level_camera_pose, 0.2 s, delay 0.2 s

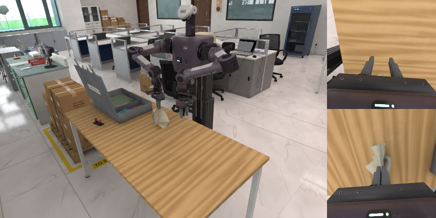R -76 705 1453, -1 100 -1, -62 0 78, 2. L 103 682 1264, 0 100 0, -76 0 -65, 40. Base. Camera 1674, -2 44 90, 100 5 0
R481676613499600499438500578002 L526671566500600500424500435040 B500500500

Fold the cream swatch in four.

R473666620496600496456502590000 L526670566
